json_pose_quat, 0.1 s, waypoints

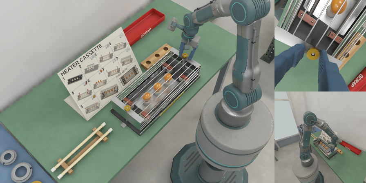R 432 -101 132, 12 4 -99, 95 28 12, 38. Base. Camera -171 858 1347, 41 -41 -82, -72 -69 -2
{"arm": {"position": [0.432, -0.101, 0.132], "rotation": [0.036, 0.596, 0.801, 0.051], "gripper": 0.038}, "base": [0.000, 0.000, 0.000]}

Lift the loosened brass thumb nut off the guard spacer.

{"arm": {"position": [0.432, -0.113, 0.132], "rotation": [0.054, 0.844, 0.532, 0.036]}}
